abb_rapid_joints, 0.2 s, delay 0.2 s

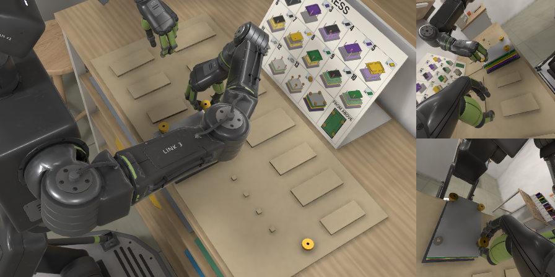R joints 76 -3 -84 46 111 -96 -107, 453 53 103, -1 0 -100, -91 41 1, 17, tips 14 31 124, 23 64 125, 6 63 124, -10 43 56, -22 42 51. L joints 50 65 -54 101 102 -66 -51, 438 268 128, 0 -1 -100, -25 97 -1, 30, tips 15 -25 125, 24 -69 126, 6 -70 126, -10 -40 66, -21 -39 60. Torso joints 450. Base. Camera 3 -709 1191, 30 50 -81, 85 -52 0
T_ROB_R: MoveAbsJ [75.5,-2.5,-84.0,46.3,110.6,-95.9,-107.0], vmax, fine, tool0;
T_ROB_R: g_MoveTo 16.9;
T_ROB_R: Set_thumb [13.8,31.3,123.7];
T_ROB_R: Set_index [23.2,63.9,124.5];
T_ROB_R: Set_middle [6.3,62.6,124.4];
T_ROB_R: Set_ring [-10.1,42.5,56.0];
T_ROB_R: Set_little [-21.8,41.9,51.0];
T_ROB_L: MoveAbsJ [49.5,65.5,-53.6,100.9,102.3,-66.0,-51.1], vmax, fine, tool0;
T_ROB_L: g_MoveTo 29.8;
T_ROB_L: Set_thumb [15.3,-24.7,124.7];
T_ROB_L: Set_index [24.0,-69.5,125.6];
T_ROB_L: Set_middle [6.1,-69.5,125.5];
T_ROB_L: Set_ring [-9.7,-40.0,66.0];
T_ROB_L: Set_little [-21.2,-39.3,59.7];
Set_torso [450.2];
Set_base [0.0,0.0,0.0];

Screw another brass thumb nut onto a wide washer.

T_ROB_R: MoveAbsJ [74.6,-1.9,-83.8,46.7,110.2,-94.6,-105.7], vmax, fine, tool0;
T_ROB_R: g_MoveTo 1.8;
T_ROB_R: Set_thumb [16.9,59.5,112.6];
T_ROB_R: Set_index [21.5,48.6,119.0];
T_ROB_R: Set_middle [5.4,50.0,118.8];
T_ROB_R: Set_ring [-10.6,42.0,56.4];
T_ROB_R: Set_little [-21.2,41.1,51.9];
T_ROB_L: MoveAbsJ [49.6,65.4,-53.6,100.9,102.2,-66.0,-51.0], vmax, fine, tool0;
T_ROB_L: g_MoveTo 29.2;
T_ROB_L: Set_thumb [15.4,-25.3,124.0];
T_ROB_L: Set_index [24.2,-69.2,125.8];
T_ROB_L: Set_middle [6.0,-69.7,125.6];
T_ROB_L: Set_little [-21.0,-39.3,59.8];
Set_base [0.1,0.0,0.0];
